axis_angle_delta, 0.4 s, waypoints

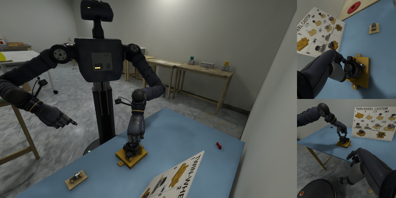R 395 -213 146, -31 53 -79, 87 50 0, 45, tips 15 5 124, 15 88 125, 6 43 74, -10 40 66, -21 39 59. L 590 48 83, 0 1 -100, -87 49 1, 10, tips 16 -30 124, 15 -65 125, 7 -44 66, -10 -41 59, -21 -40 53. Base. Camera 1045 -106 549, -81 40 -44, 42 91 5

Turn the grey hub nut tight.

right position: 0.0 0.0 0.0; thumb: 0.0 0.0 0.0; index: 0.0 0.0 0.0; middle: 0.0 0.1 -0.1; ring: 0.0 0.0 0.0; little: 0.1 0.0 0.0
left position: 0.1 -0.2 0.0; rotation: -0.01 0.01 -1.00 46.1; gripper: 0.0; thumb: 0.0 -1.1 -0.3; index: 0.2 1.2 -0.3; middle: 0.0 0.0 -0.3; ring: 0.0 -0.1 -0.2; little: 0.0 0.0 -0.1
base: 0.0 0.0 0.0
